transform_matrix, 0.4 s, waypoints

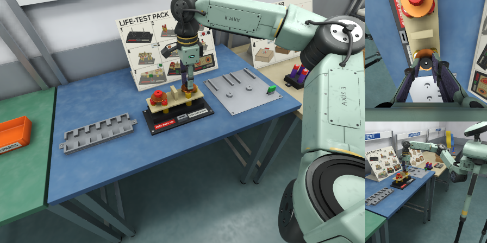R 748 14 119, 0 0 -100, 99 -15 0, 27. Base. Camera 236 232 517, 63 -22 -74, -39 -92 -5
matrix: 0.146 0.989 -0.002 0.748 0.989 -0.146 0.003 0.014 0.003 -0.002 -1.000 0.119; gripper: 0.027
base: 0.000 0.000 0.000

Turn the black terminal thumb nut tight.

matrix: 0.868 0.497 -0.003 0.748 0.497 -0.868 0.002 0.014 -0.002 -0.004 -1.000 0.119; gripper: 0.017
base: 0.000 -0.001 0.000
